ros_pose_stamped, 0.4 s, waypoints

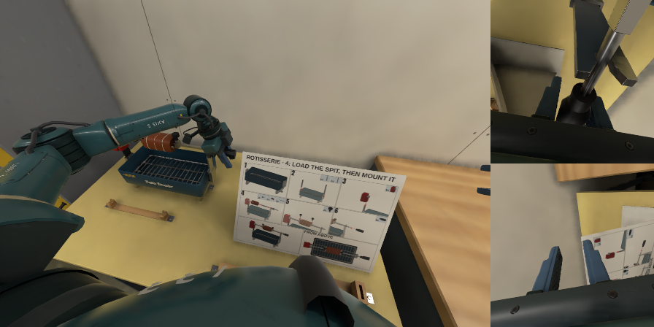R 429 -320 361, 75 14 -65, -63 -13 -76, 30. L 517 213 177, 13 -34 -93, 99 9 11, 30. Base. Head 18 44. Camera 108 25 594, 68 22 -69, 31 -95 0
right_pose: {position: {x: 0.4294, y: -0.3200, z: 0.3605}, orientation: {x: -0.701, y: 0.576, z: -0.269, w: 0.324}}
right_gripper: {position: 0.0296}
left_pose: {position: {x: 0.5165, y: 0.2132, z: 0.1774}, orientation: {x: 0.670, y: 0.720, z: -0.079, w: 0.166}}
left_gripper: {position: 0.0299}
base: {forward: 0.0000, left: 0.0000, turn_left: 0.000}
head: {pan: 0.313, tilt: 0.768}

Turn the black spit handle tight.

right_pose: {position: {x: 0.4292, y: -0.3199, z: 0.3610}, orientation: {x: -0.701, y: 0.576, z: -0.269, w: 0.324}}
left_pose: {position: {x: 0.5158, y: 0.2134, z: 0.2169}, orientation: {x: 0.669, y: 0.721, z: -0.083, w: 0.160}}
left_gripper: {position: 0.0286}
base: {forward: -0.0001, left: 0.0001, turn_left: 0.000}
head: {pan: 0.312, tilt: 0.767}
